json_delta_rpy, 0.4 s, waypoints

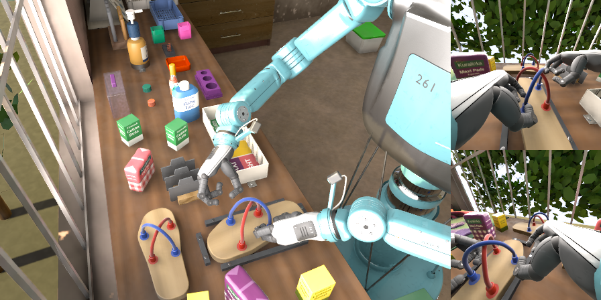R 551 -182 61, 9 74 -67, 100 -7 6, 16, tips 18 25 107, 17 69 108, 6 43 74. L 497 -90 45, -1 -71 -71, -100 6 -4, 10, tips 18 -29 106, 18 -65 107, 6 -44 74. Base. Camera 824 225 707, -40 -60 -69, -83 56 0

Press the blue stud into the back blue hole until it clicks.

{"right": {"position": {"x": 0.0, "y": 0.0, "z": -0.2}, "thumb": {"thumb_x": 0.0, "thumb_y": 0.1, "thumb_z": 0.0}, "index": {"index_x": 0.0, "index_y": -0.2, "index_z": 0.0}, "middle": {"middle_x": 0.0, "middle_y": 0.0, "middle_z": 0.2}}, "left": {"position": {"x": -0.3, "y": 1.4, "z": -1.0}, "grip": 0.02, "thumb": {"thumb_x": 0.0, "thumb_y": -4.9, "thumb_z": 0.0}, "index": {"index_x": 1.0, "index_y": 7.7, "index_z": 0.1}, "middle": {"middle_x": -0.1, "middle_y": -0.1, "middle_z": -0.3}}, "base": {"forward": 0.1, "left": -0.2, "turn_left": 0.0}}
